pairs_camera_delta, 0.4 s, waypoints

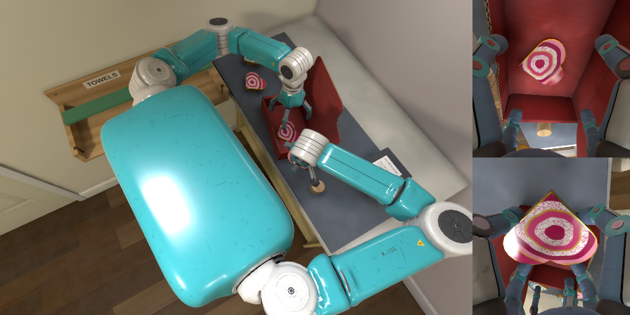R 213 -11 771, 20 6 98, -85 -49 20, 74, tips 0 -45 123, 44 0 123, 0 42 123, -42 0 123. L 185 -155 838, 12 44 89, 36 -86 37, 111, tips 0 63 123, 62 0 123, 0 -62 123, -62 0 123. Base. Camera 830, 1 -37 -93

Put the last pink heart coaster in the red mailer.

R: position x=-16 y=-103 z=+42 rotation rx=+3.1 ry=+0.9 rz=-0.4 grip=-15 thumb thumb_x=+0 thumb_y=+11 thumb_z=-2 index index_x=-19 index_y=+0 index_z=-4 middle middle_x=+3 middle_y=-17 middle_z=-3 ring ring_x=+16 ring_y=-1 ring_z=-3 | L: position x=-73 y=-111 z=+55 rotation rx=-3.1 ry=-3.9 rz=-10.3 grip=+1 thumb thumb_x=+0 thumb_y=+0 thumb_z=+0 index index_x=+1 index_y=+0 index_z=+0 middle middle_x=+0 middle_y=-1 middle_z=+0 ring ring_x=-1 ring_y=+0 ring_z=+0
